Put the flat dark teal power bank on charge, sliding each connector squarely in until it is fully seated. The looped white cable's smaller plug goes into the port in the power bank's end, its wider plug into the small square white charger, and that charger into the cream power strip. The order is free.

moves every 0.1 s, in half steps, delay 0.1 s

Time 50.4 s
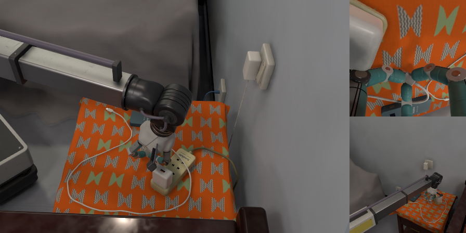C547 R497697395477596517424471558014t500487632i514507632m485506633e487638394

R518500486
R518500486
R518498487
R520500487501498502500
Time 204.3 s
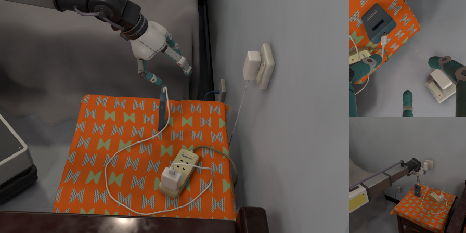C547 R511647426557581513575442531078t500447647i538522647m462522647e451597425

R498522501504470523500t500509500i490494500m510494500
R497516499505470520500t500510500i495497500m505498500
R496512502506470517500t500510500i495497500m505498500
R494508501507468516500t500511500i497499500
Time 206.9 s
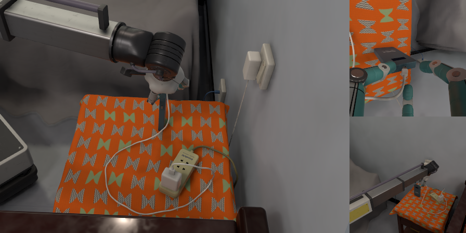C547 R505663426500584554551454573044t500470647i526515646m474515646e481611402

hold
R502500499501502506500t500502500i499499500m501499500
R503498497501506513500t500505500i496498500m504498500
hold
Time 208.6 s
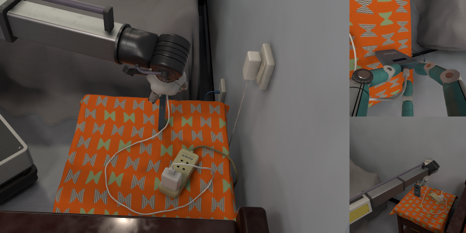C547 R506664426497584553555457571027t500479646i519511647m482510647e484612401

R500504500
R500502500
hold
hold
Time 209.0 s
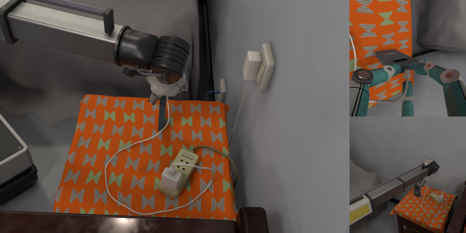C547 R506665426497584554555457571027t500479646i519511647m482510647e484613401

hold
Rt500502500i497498500m503499500
Rt500504500i496497500m505498500
Ri495497500
Rt500504501i495497500m505497500
Rt500504501i495497500m505497500
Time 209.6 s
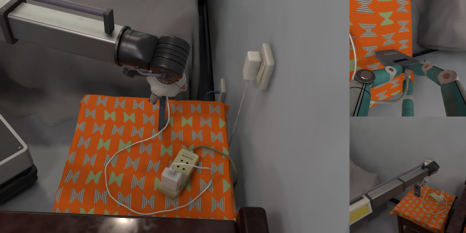C547 R506665426497584553555457571020t500482646i515509647m485509647e484613401

Rt500505500i495497500m505497500
Rt500506500i495497500m505497500
Rt500506500i495497500m505497500
Rt500502499i498499499m502498499
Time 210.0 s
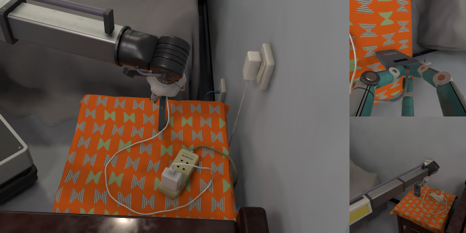C547 R506665426497584553555457571009t500487647i510506647m490506647e484613401

Rt500504497i494496496m507496496
Rt500505496i492495494m509495494
Ri492496495m508496495
Ri493497496
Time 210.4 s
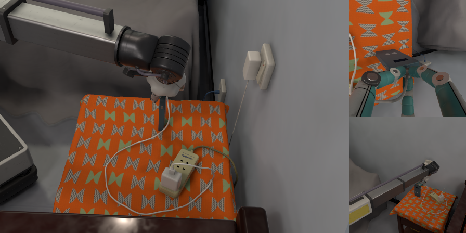C547 R506665426497584554555457571006t500488647i509505647m491505647e484613401

hold
hold
hold
Rt500507497i490497495m509494494
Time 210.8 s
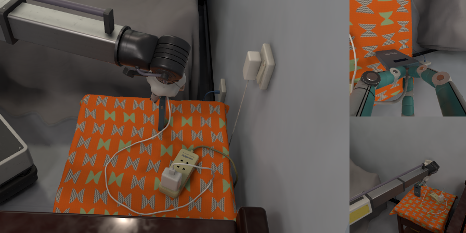C547 R506665426497584554555457571006t500488646i509504646m491505647e484613401

Rt500512494i484493491m516490490
Rt500516491i479490486m521487485
Rt500516491
Rm521487484
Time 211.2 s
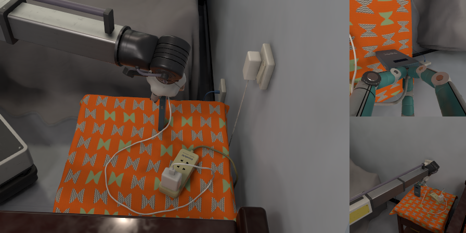C547 R506665426497584554555457571003t500491645i508503645m491505646e484613401

Rt500513493i481493488m522487484
Rt500508496i486497493m516490489
Ri486498493
hold
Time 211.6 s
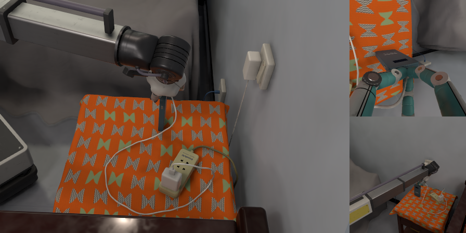C547 R506665426497584554555457571002t500491645i508502645m492506646e484613401

Rm516489489
hold
R500490500e500490500
R500472500i485499492e500474500
R500456500e499458498
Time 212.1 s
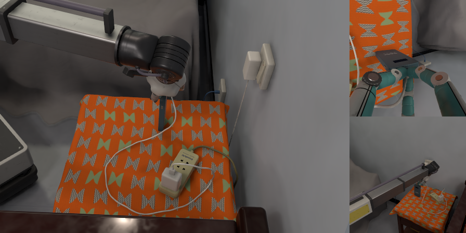C547 R506664426497584554555457571002t500491645i508502645m492505646e484612401

R500452500e499454498
R500458500e500458500
R500472500e500472500
Rt500509495i485498492m517488488
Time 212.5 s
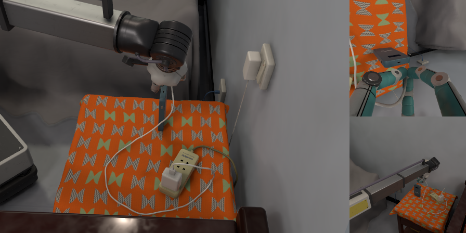C547 R506655426497584554555457571002t500491645i507503645m491505646e484603401

Ri484498491m518488487
Rt500510495m518487487
hold
Rt500510494i483497491m519487486
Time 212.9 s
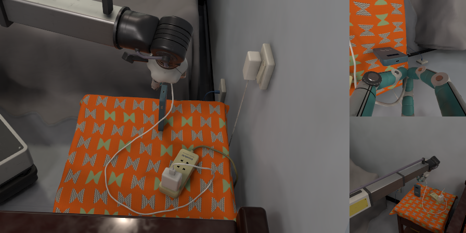C547 R506654426497584553555457571002t500491645i506504645m491505646e484602401

R499506503495504502500
R497516508485510505500t499511494i483496490m520487485
R498524514475516507500m520486485
R498526514470518507500m521486484
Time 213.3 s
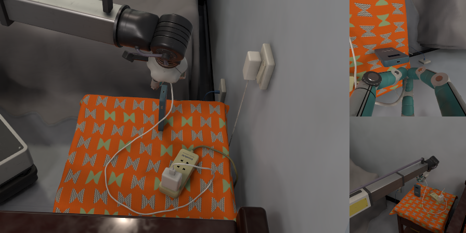C547 R506655426497587549558461571002t500491645i506504645m491505646e484602404

R497524512470518507500t499512494i482496490
R498520510469520505500t499512493i482496489m522486483
R498518510469520503500t499512493
R498514510470518500500t499512493i481495489
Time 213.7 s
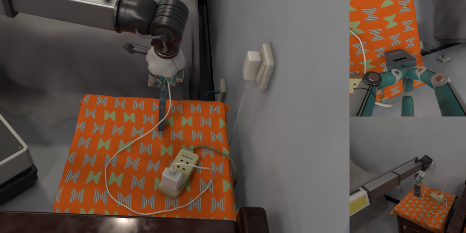C547 R505661428498595530570480569001t500491645i506504645m491505646e482602417

R499510507469518499500t499512493m522485482
R501508506470518496500
R501504506469518494500
R501500506470518492500
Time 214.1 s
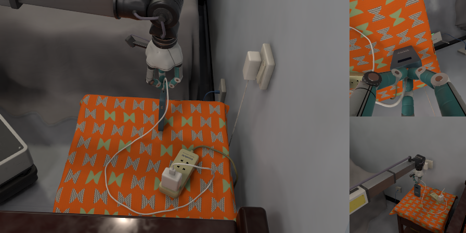C547 R505663429501600508578494562001t500491645i506504645m492505646e479602430

R502498505474514492500
hold
hold
R500498500500500500500
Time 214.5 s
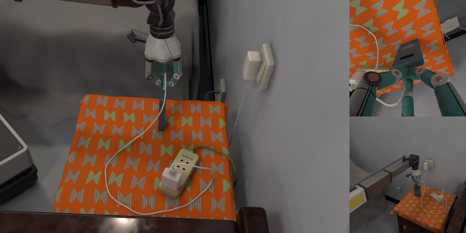C547 R506663430506599491584500555001t500491645i506504645m492505646e477602439

hold
hold
hold
R499500503
R497500503t499512493i482496489
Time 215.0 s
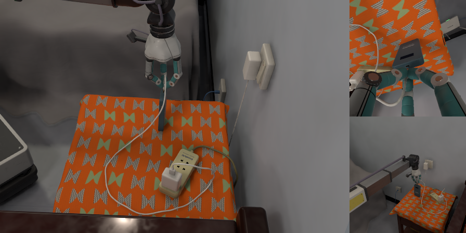C547 R506663430506599491584500555001t500491645i506504645m492505646e477602440

R497500503t499512493
Rt499512493
Rt499512493
Rt499512493
Rt499512494i483496490
Rt499512494
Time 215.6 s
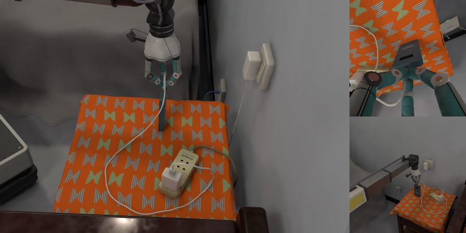C547 R505663430506599491584500555001t500491645i506504645m492505646e476602440

Rt499512493
R500504500t499512493m523485482
R500508500t499512493
R500508500t498511493
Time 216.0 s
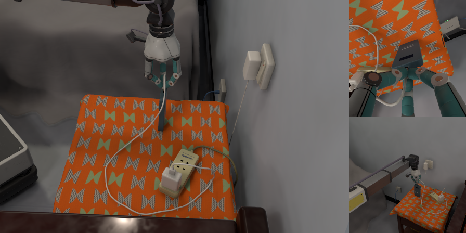C547 R505664430506599491584500555001t500491645i506504645m492505646e476602440

Rt498511493
Rt498511493
Rt498512493
Rt498512494m523485481
Rt498511494
